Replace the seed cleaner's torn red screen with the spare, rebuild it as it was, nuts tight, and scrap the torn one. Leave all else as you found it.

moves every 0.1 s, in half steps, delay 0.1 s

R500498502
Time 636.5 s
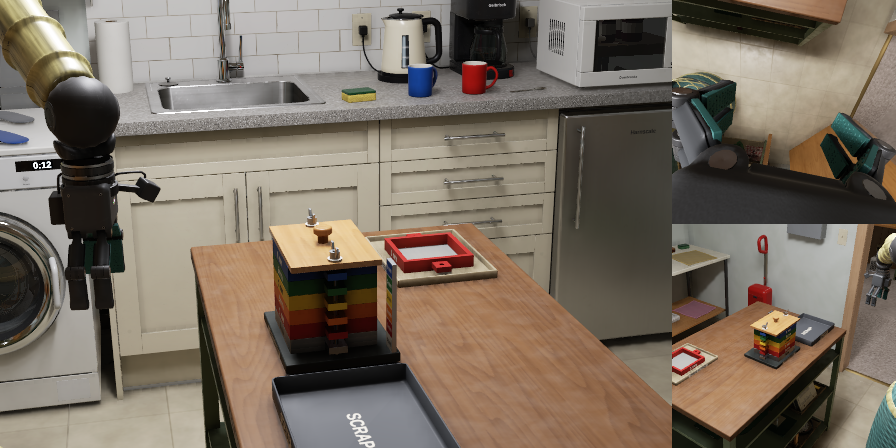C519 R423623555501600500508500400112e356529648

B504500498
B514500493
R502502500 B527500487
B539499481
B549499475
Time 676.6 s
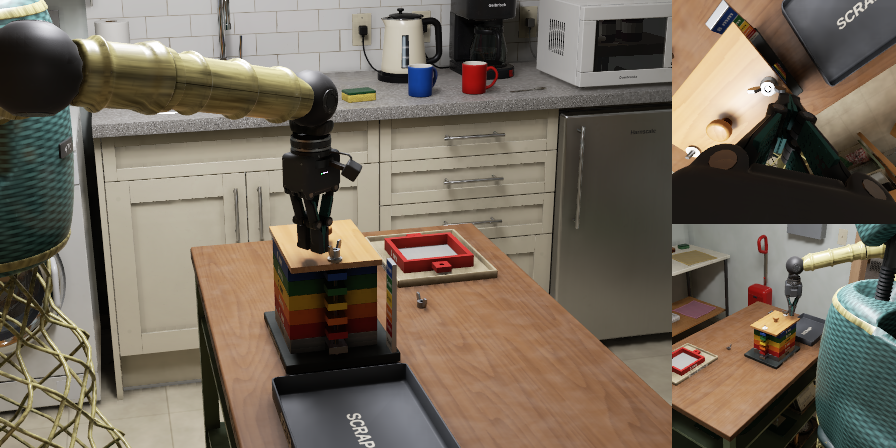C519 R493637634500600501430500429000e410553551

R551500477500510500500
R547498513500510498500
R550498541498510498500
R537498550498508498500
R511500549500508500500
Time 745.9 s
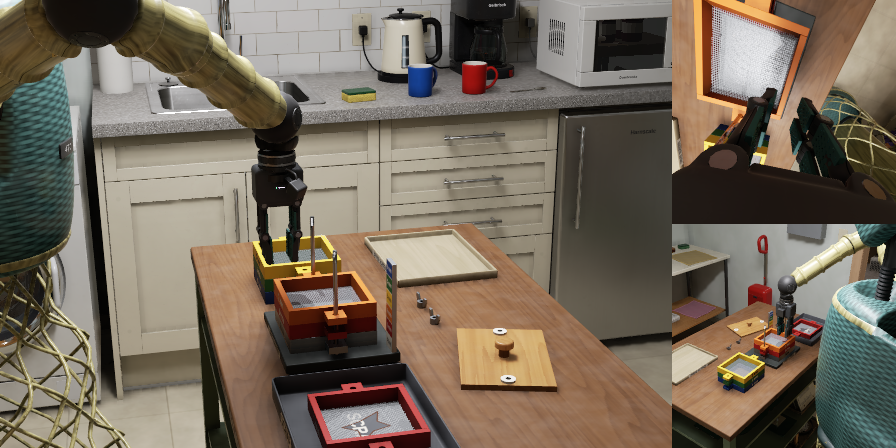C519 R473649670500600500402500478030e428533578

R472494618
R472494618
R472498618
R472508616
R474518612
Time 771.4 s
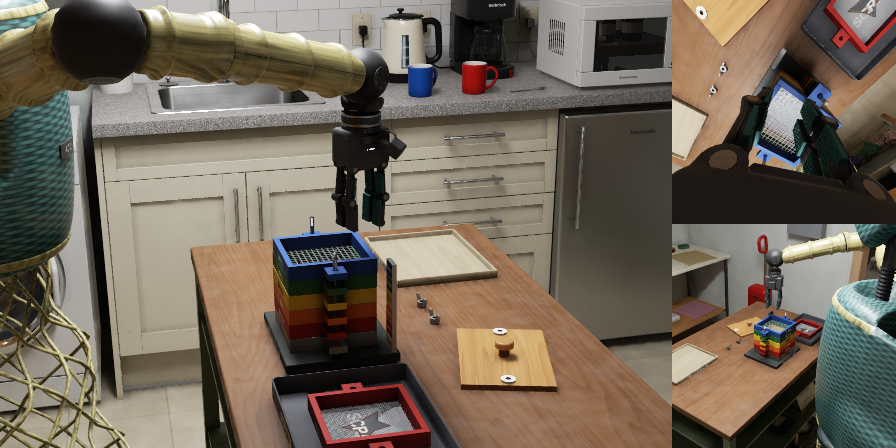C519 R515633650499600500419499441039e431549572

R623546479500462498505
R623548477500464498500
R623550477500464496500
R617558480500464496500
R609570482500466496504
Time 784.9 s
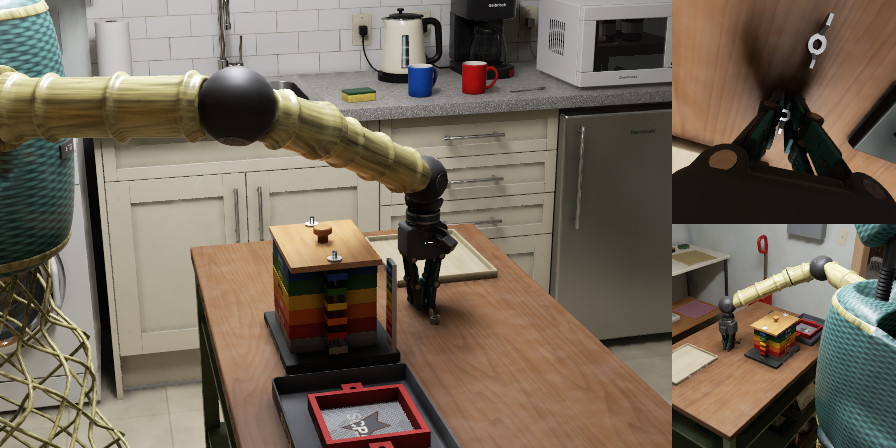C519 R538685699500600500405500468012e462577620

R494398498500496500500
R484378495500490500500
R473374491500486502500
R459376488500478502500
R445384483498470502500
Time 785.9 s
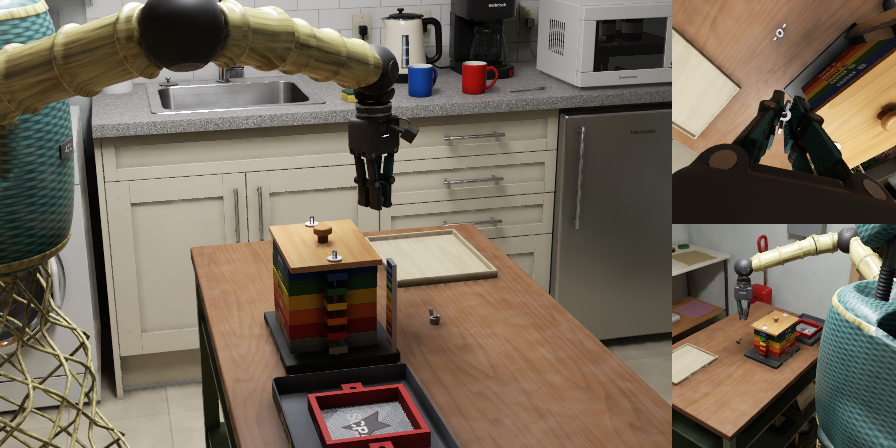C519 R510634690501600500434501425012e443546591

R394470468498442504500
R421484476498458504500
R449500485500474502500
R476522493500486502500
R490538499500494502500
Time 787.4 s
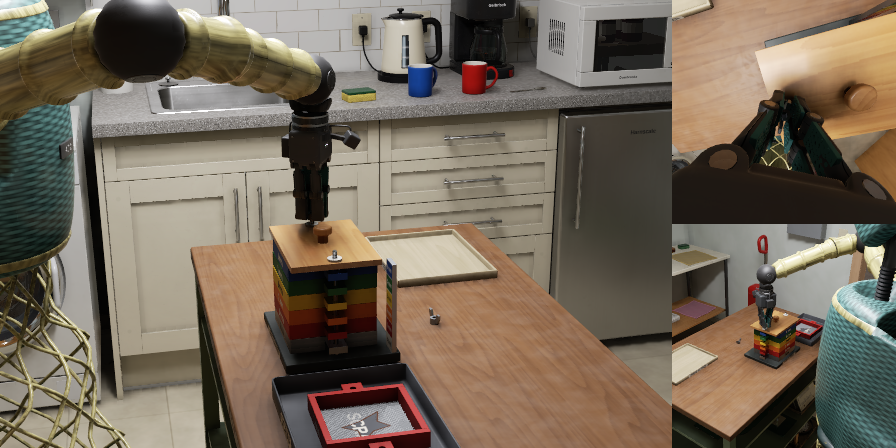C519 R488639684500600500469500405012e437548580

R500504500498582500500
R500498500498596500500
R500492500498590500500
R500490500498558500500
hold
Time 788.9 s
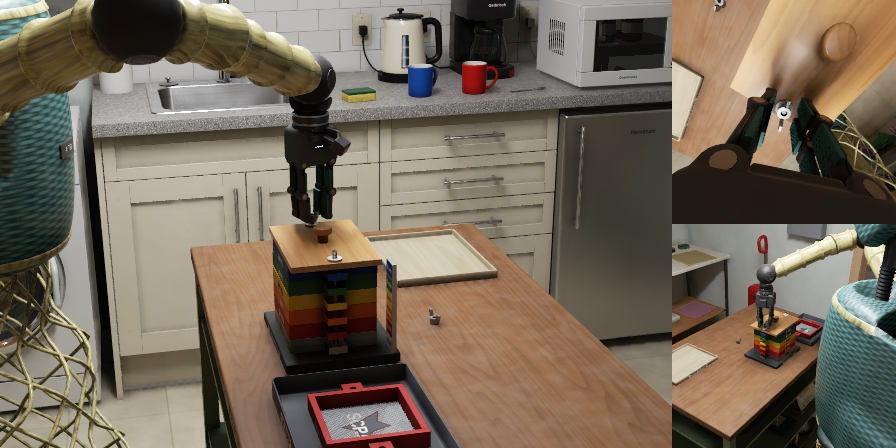C519 R488637684500600500413500450030e435542582

R521466513e505490514
R541486526e522500531
R535502522
hold
hold
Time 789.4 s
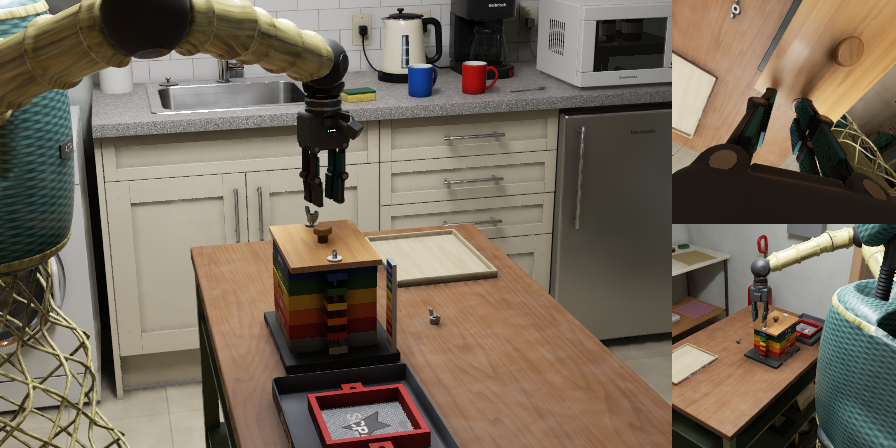C519 R494632687499600500413500450030e438541586

R496498500500500498470
R500500502
hold
hold
R500500498
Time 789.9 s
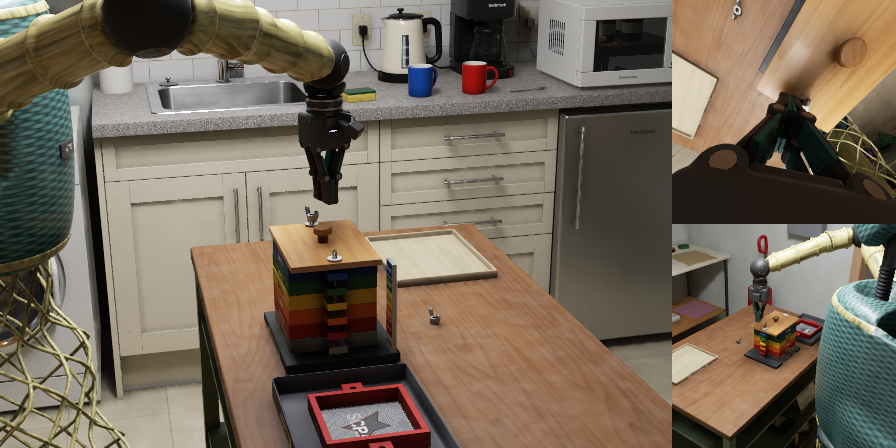C519 R494632687500600500413500450000e438541586

R511516481
R522532463
R516528455500498500500
R500510456500494500500
R472500461500492500500
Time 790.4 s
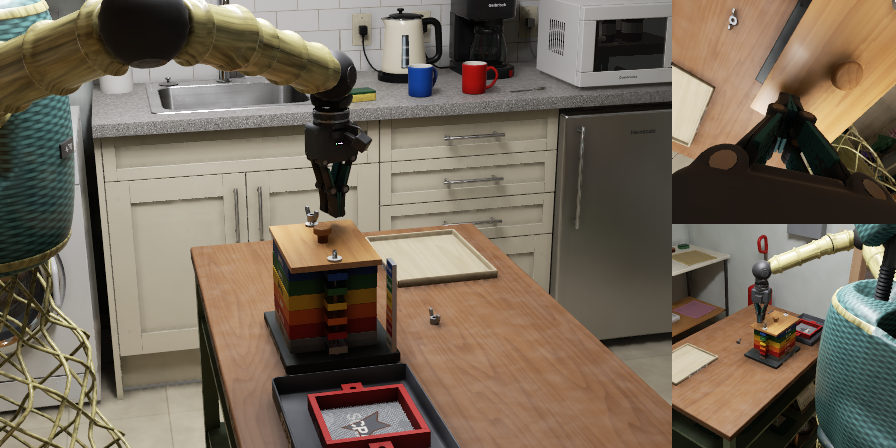C519 R497637679500600500414500449000e436544581

R448498465500490500500
R445500479500490500500
R452498503500492500500
R450500543498492502500
R444500575498490502500
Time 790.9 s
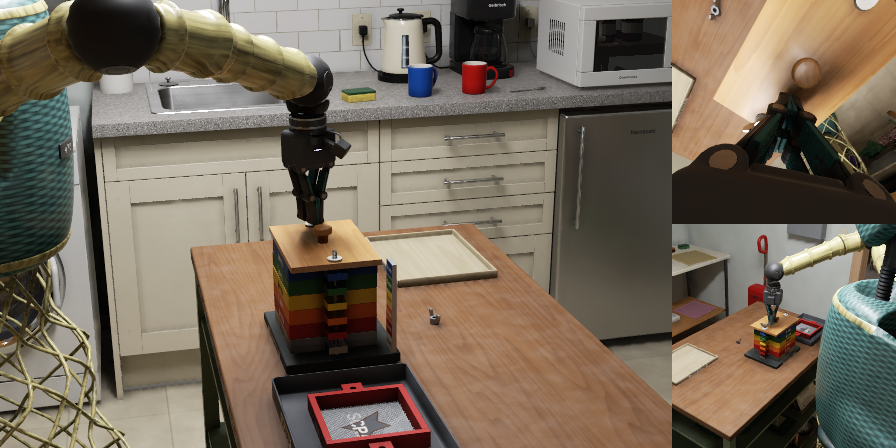C519 R485637675501600501418501443000e431543575

R456500575500490502500
R485498555500492500500
R520500545500492500500
R547502546502492502500
R552502531502490502500
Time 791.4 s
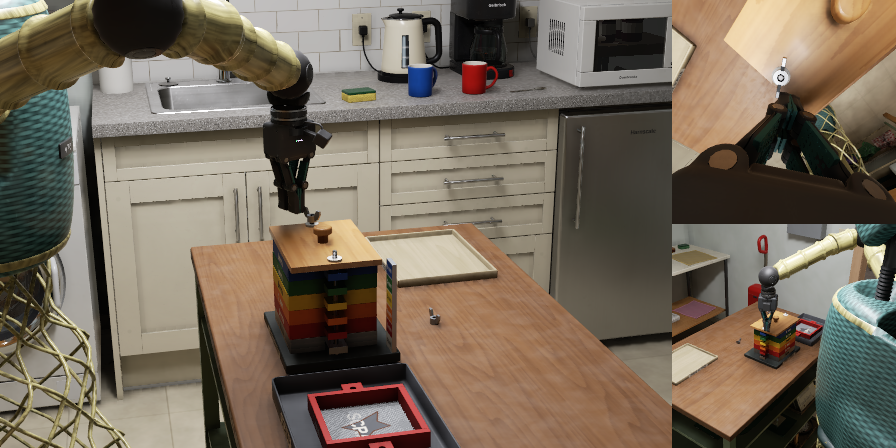C519 R481637691500600500423500436000e439542587

R548500503500490500500
R554498463500492498500e497520482
R565500434500492498500
R553500435500492500500
R523500451500490500500
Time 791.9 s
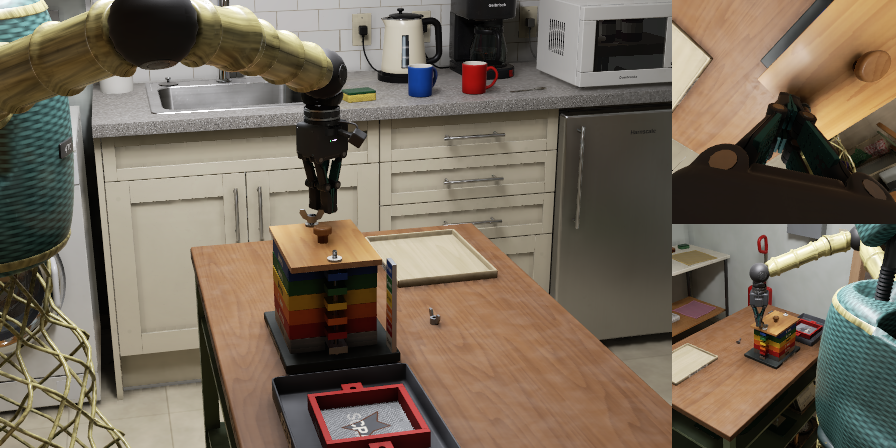C519 R496637684500600500429500430000e439546584

R486500455500490498500
R459500450500492498500
R450500465500492500500
R451498491500492500500
R442500531498492500500
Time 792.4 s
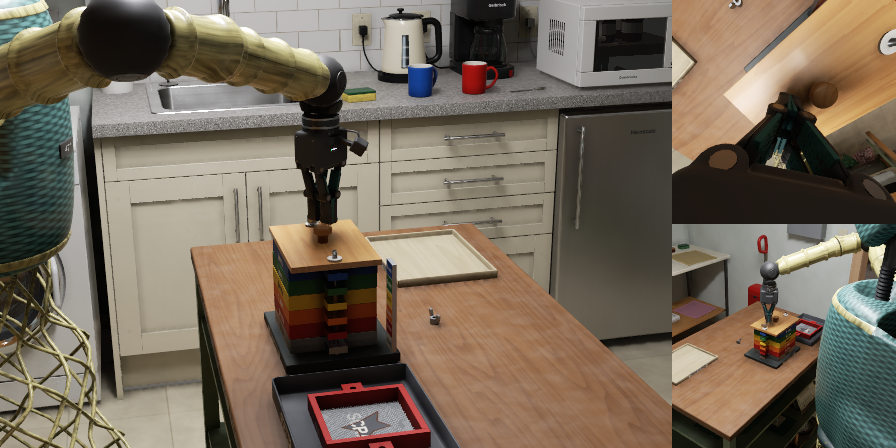C519 R490637674500600501435501424000e431546574

R427500558498490500500
R439498559500490502500
R471498548500492502500
R507502550500492502500
R533502556500492500500
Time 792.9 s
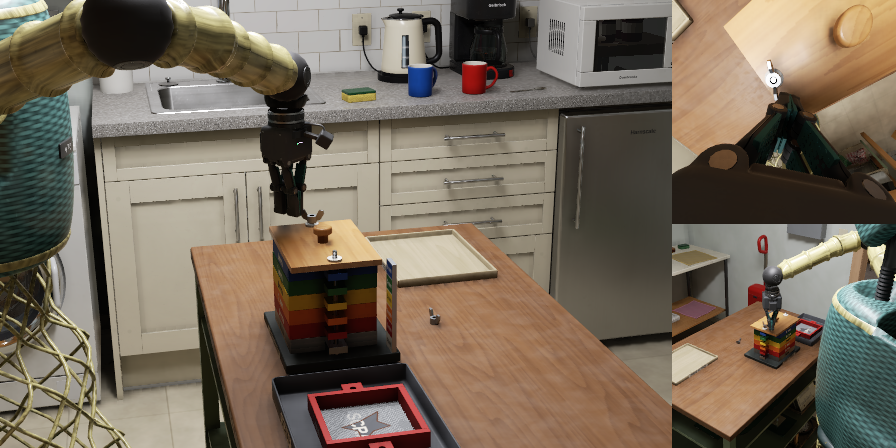C519 R478637686500600500441500419000e436543582

R542500544500490500500
R545500516502490500500
R561500479502492500500
R580500454500492500500e501524488
R568502452500492500500
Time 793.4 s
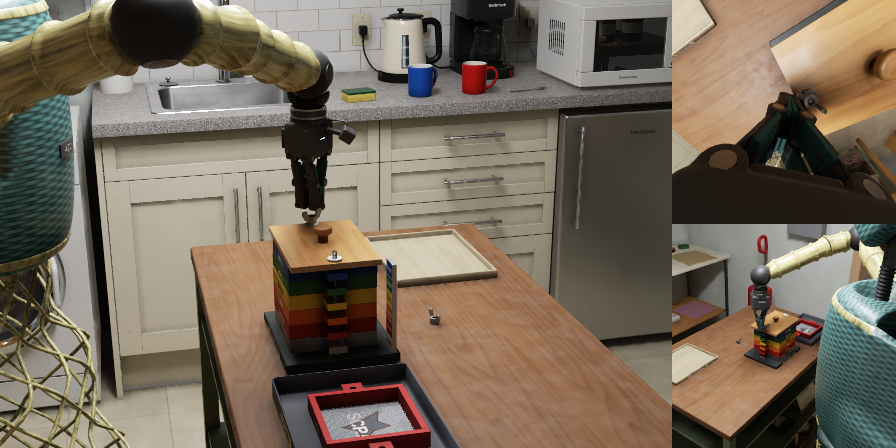C519 R491637690500600500448500415000e441547586

R536502458500492498500
R499498450500490498500
R473498441500490498500
R461500454500492500500
R457500480500492500500
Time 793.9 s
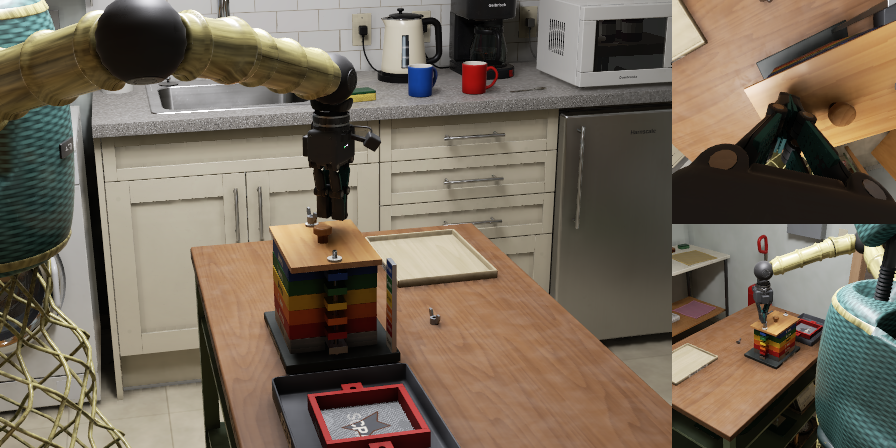C519 R495637676500600500456500410000e434549576

R437500513498490500500
R414498535498490500500
R424498540500492502500
R458498538500492502500
R495502550500492502500
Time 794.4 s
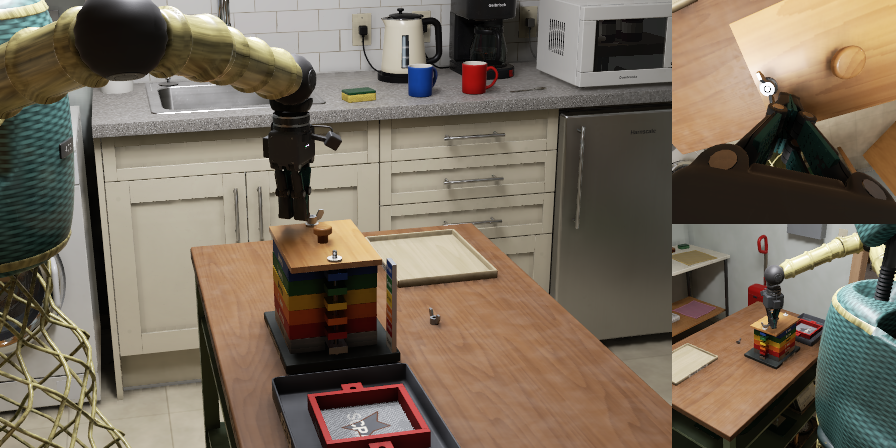C519 R478637681500600500463500407000e433546576

R518502565500492500500
R531500554500490500500
R540500528500490500500e523514527
R566500496502492500500
R589502475502492500500
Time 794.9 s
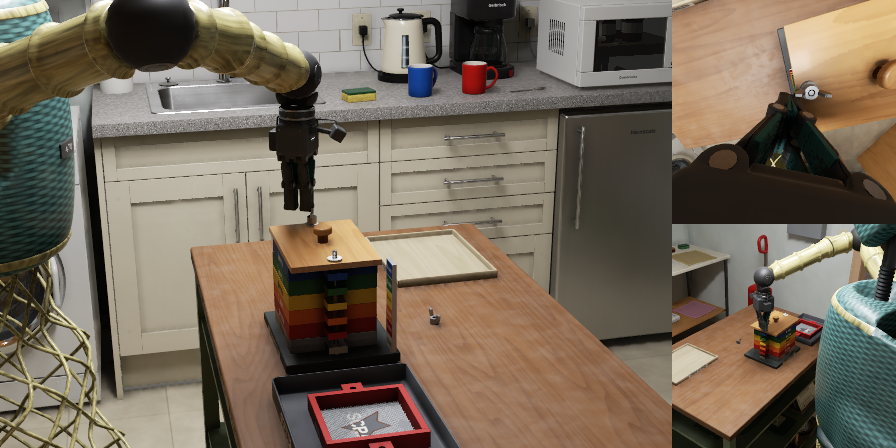C519 R485637692500600499471499404000e441548586

R578500470500492500500
R544500470500492500500
R511500453500490498500
R490500434500490498500
R475500445500492498500
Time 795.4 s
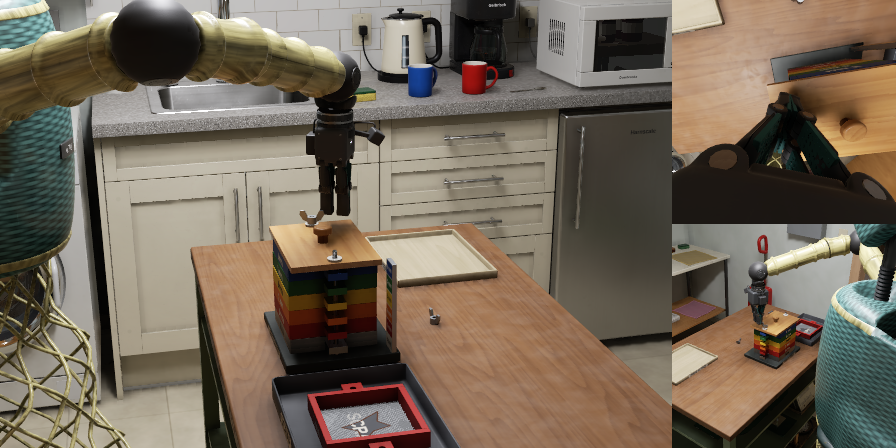C519 R498638682500600500479500402000e437550580

R464500470500492500500
R434500498500490500500
R407498513500490500500
R417498519498492500500
R451498525498492502500
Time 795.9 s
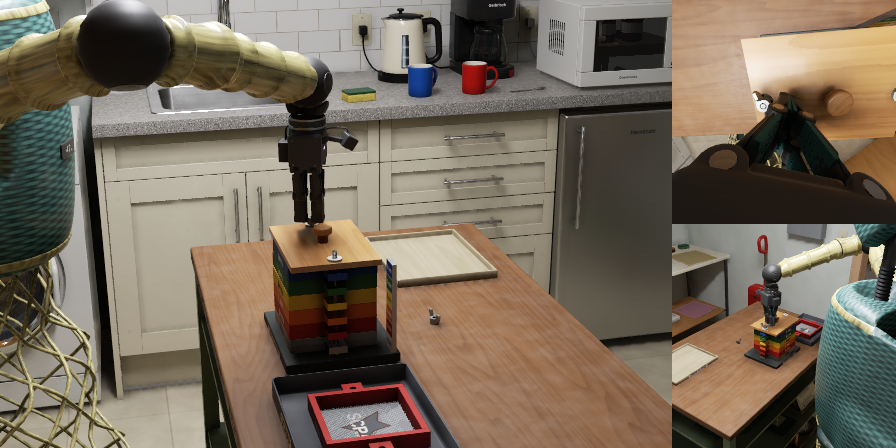C519 R481638678501600500487501401000e431548573

R483502549500492502500e526502531
R502502568500492502500e541506548
R515500557500490502500e537502548
R528500535500490500500e526502535
R541498510500492500500e515506517
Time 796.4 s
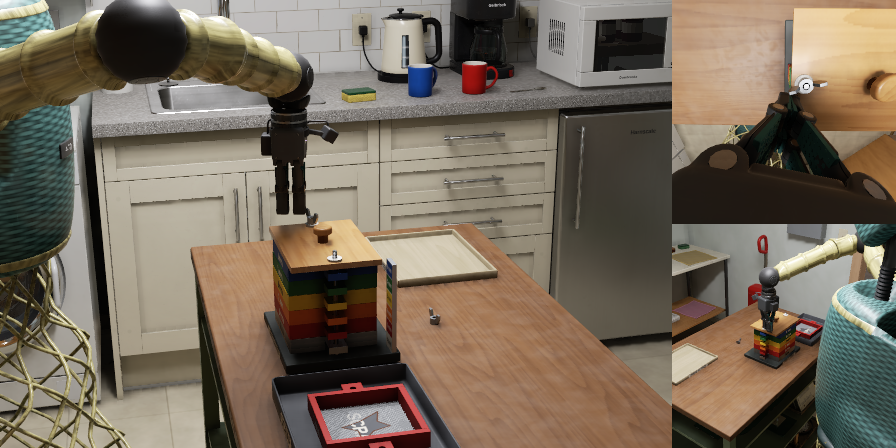C519 R480638690500600500495500400000e439548583

R550494493502492500500
R536482494
R514470495
R501476480
R498490462498500498540
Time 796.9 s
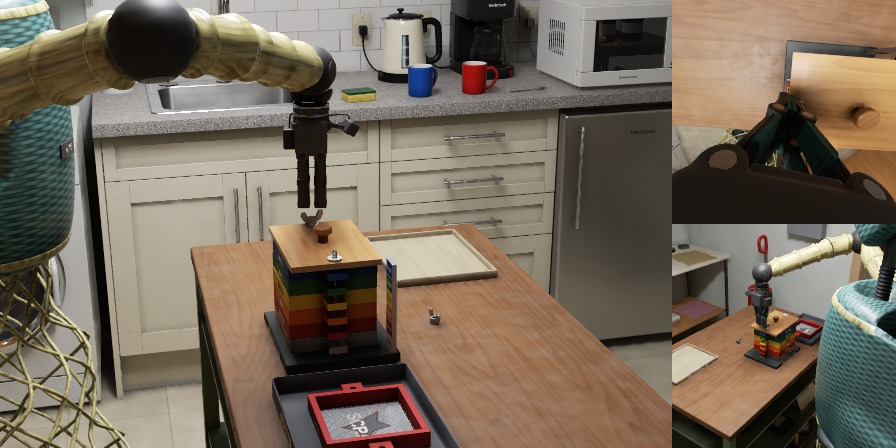C519 R488633689500600500500500400000e438548582

R500500466
R501500486500500500500
hold
hold
hold
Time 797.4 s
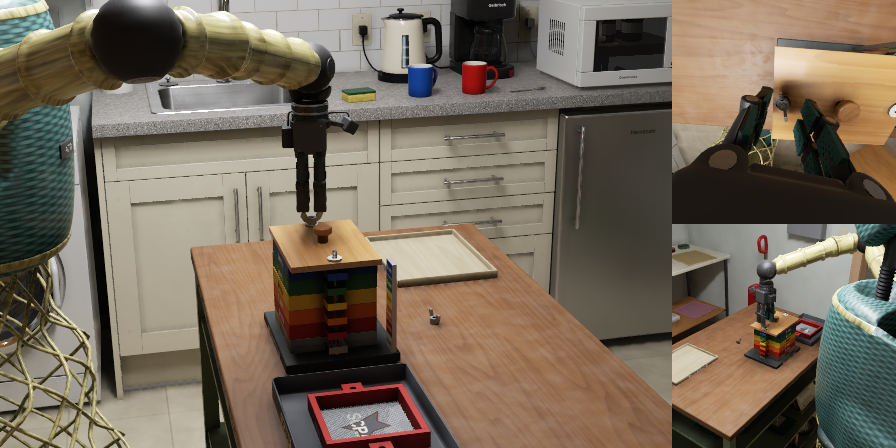C519 R488633684500600500500500400040e436548579

hold
hold
R502488502
R506476502500504500500
R522480499500514500500
